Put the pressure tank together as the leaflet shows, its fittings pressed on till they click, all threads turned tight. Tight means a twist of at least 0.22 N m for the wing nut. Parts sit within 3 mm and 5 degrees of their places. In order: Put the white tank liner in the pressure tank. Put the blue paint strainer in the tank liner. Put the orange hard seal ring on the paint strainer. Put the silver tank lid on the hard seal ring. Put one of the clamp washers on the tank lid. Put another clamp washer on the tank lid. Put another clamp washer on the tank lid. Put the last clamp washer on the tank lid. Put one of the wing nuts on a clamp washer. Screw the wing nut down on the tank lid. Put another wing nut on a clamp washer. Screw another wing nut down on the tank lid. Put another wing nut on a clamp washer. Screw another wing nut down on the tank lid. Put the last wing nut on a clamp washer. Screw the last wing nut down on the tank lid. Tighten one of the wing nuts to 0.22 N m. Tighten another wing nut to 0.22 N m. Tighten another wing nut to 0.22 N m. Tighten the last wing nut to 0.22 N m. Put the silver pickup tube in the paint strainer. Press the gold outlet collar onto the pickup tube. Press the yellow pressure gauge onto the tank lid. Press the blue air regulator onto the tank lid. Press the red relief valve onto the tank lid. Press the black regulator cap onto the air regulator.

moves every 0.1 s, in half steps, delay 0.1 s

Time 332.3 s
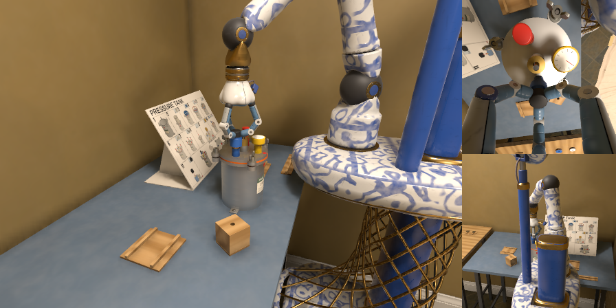C523 R504557421499600501544501410022t500480632i515509633m482510633e569448437

R501470503t500498499i501501499m499501499
R501446503t500498499i502501499m499501499
R503428503t500493500i508504499m494503499
R504420506t500489502i512507502m490506503
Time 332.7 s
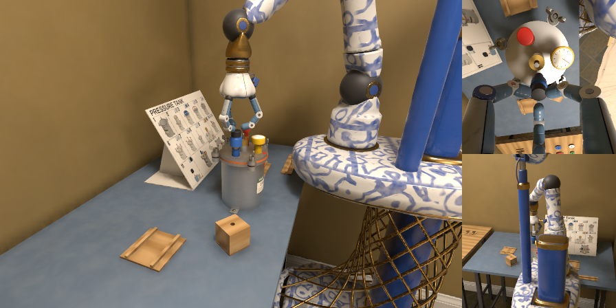C523 R504549421499600500544501410027t500477632i517510632m481511632e575446438

R503418508t500487507i515509509m486508510
R504422511499500497500t500483514i516509514m486508513
R503440508t500484512i514508511m486508511
R502460505i509505506
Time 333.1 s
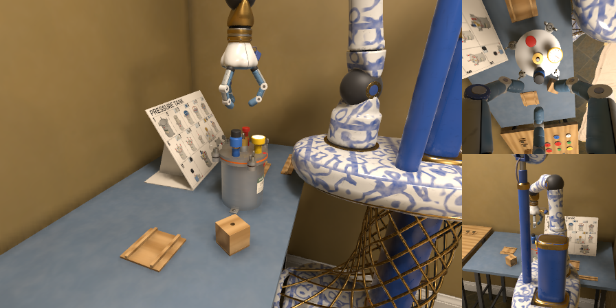C523 R505532423499600500544500410065t500459643i535520643m465520643e581445440

R501482503t500496502
hold
R500500500t500499500
hold
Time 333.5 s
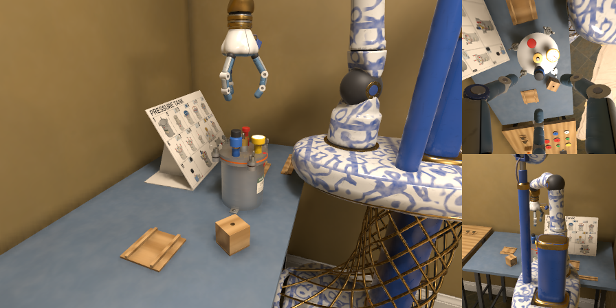C523 R505529423500600500544500410079t500453647i541524647m458524647e582445441

hold
hold
hold
hold
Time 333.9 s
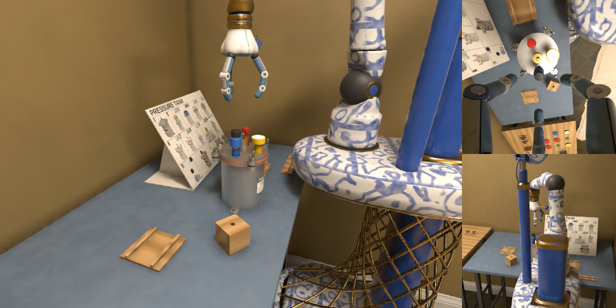C523 R505529423500600500544500410080t500452647i541524647m458524647e582445441

hold
hold
hold
hold
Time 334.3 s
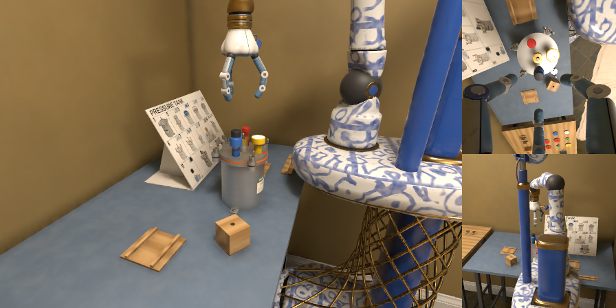C523 R505529423500600500544500410080t500452647i541524647m458524647e582445441

done
